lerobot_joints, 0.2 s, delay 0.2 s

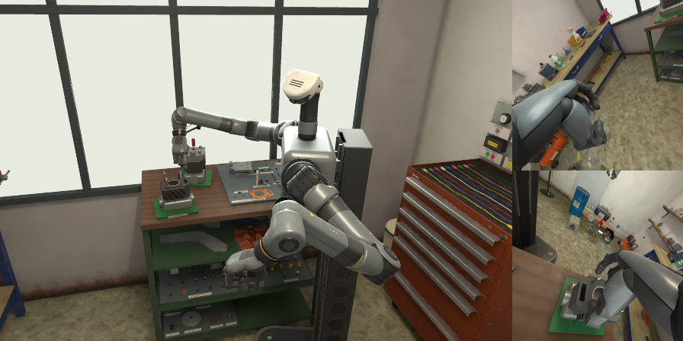R joints 45 62 -24 78 105 -100 -73, 571 -348 210, -3 -4 -100, -10 99 -3, 35, tips 17 13 111, 27 85 120, 6 44 75, -13 40 67. L joints -48 37 77 138 98 -92 -20, 220 510 284, 0 0 -100, -98 19 0, 10, tips 18 -28 107, 26 -65 109, 6 -44 75, -13 -40 67. Torso joints 727. Camera 156 1247 957, 5 -90 -43, -100 -6 2
{"right_j1.pos": 45.3, "right_j2.pos": 62.3, "right_j3.pos": -24.4, "right_j4.pos": 78.0, "right_j5.pos": 105.4, "right_j6.pos": -99.8, "right_j7.pos": -72.9, "right_grip.pos": 36, "right_thumb_x.pos": 17.1, "right_thumb_y.pos": 12.8, "right_thumb_z.pos": 111.2, "right_index_x.pos": 27.2, "right_index_y.pos": 84.7, "right_index_z.pos": 119.7, "right_middle_x.pos": 5.6, "right_middle_y.pos": 43.8, "right_middle_z.pos": 75.1, "right_ring_x.pos": -13.1, "right_ring_y.pos": 40.1, "right_ring_z.pos": 67.0, "left_j1.pos": -47.7, "left_j2.pos": 37.0, "left_j3.pos": 77.4, "left_j4.pos": 138.4, "left_j5.pos": 98.4, "left_j6.pos": -92.3, "left_j7.pos": -19.5, "left_grip.pos": 11, "left_thumb_x.pos": 17.6, "left_thumb_y.pos": -27.8, "left_thumb_z.pos": 107.4, "left_index_x.pos": 25.6, "left_index_y.pos": -65.0, "left_index_z.pos": 109.0, "left_middle_x.pos": 5.6, "left_middle_y.pos": -43.8, "left_middle_z.pos": 74.6, "left_ring_x.pos": -13.1, "left_ring_y.pos": -40.3, "left_ring_z.pos": 66.7, "t1.pos": 726.6}

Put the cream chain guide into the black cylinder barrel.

{"right_j1.pos": 17.1, "right_j2.pos": 77.7, "right_j3.pos": -8.5, "right_j4.pos": 99.8, "right_j5.pos": 107.8, "right_j6.pos": -76.8, "right_j7.pos": -49.3, "right_grip.pos": 32, "right_thumb_x.pos": 17.1, "right_thumb_y.pos": 16.3, "right_thumb_z.pos": 109.3, "right_index_x.pos": 26.9, "right_index_y.pos": 78.4, "right_index_z.pos": 112.5, "right_middle_x.pos": 5.6, "right_middle_y.pos": 43.8, "right_middle_z.pos": 74.2, "right_ring_x.pos": -13.1, "right_ring_y.pos": 40.2, "right_ring_z.pos": 66.9, "left_j1.pos": -47.7, "left_j2.pos": 36.9, "left_j3.pos": 77.5, "left_j4.pos": 138.5, "left_j5.pos": 98.4, "left_j6.pos": -92.3, "left_j7.pos": -19.5, "left_grip.pos": 11, "left_thumb_x.pos": 17.6, "left_thumb_y.pos": -27.6, "left_thumb_z.pos": 107.5, "left_index_x.pos": 25.4, "left_index_y.pos": -65.1, "left_index_z.pos": 108.7, "left_middle_x.pos": 5.6, "left_middle_y.pos": -43.9, "left_middle_z.pos": 74.2, "left_ring_x.pos": -13.1, "left_ring_y.pos": -40.2, "left_ring_z.pos": 66.8, "t1.pos": 726.7}
